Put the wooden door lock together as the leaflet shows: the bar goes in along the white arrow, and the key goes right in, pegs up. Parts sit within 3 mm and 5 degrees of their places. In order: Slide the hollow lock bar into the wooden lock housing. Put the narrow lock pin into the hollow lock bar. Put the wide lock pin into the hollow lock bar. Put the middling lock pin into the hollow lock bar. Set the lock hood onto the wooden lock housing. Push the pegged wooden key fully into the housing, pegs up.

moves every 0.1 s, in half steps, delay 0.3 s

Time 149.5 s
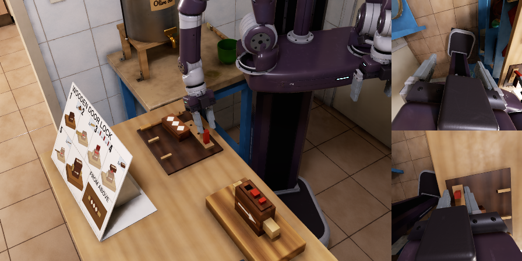C542 R501729503521591464413500451036e501608525 L621685486500600501401500485094e632574529

hold
hold
R503498500500500500464
hold
hold
hold
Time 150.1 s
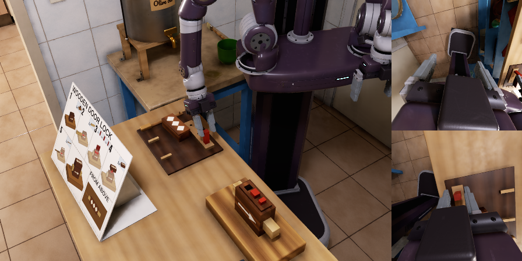C542 R501732503520591463412500452036e501611525 L621685486500600501401500485094e632574529

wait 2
R500484500
R501468499
R506464486
R514466469
R522462440
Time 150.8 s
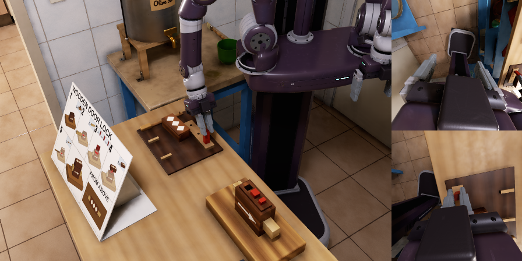C542 R501731503520591463412500452017e502610525 L621685486500600501401500485094e632574529

R529456416497498500500
R535452399
R537450396497498500500e542462449 Le500500500
R537450399e538466453
R536452398e534468457 Le499498496
